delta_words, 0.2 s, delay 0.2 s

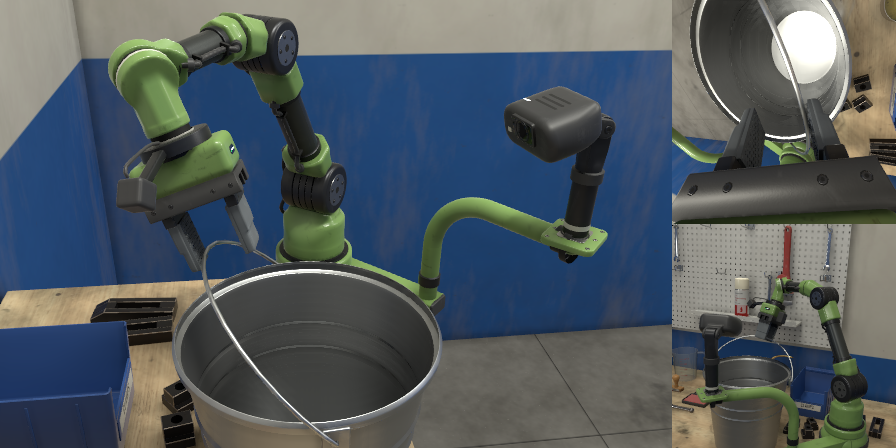R -108 331 583, 37 92 -14, -93 36 -5, 46. Camera 683, 1 46 89, 100 -2 0

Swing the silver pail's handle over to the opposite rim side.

R left 38 down 53 near 7 tipaway 4 cw 2 tipright 13
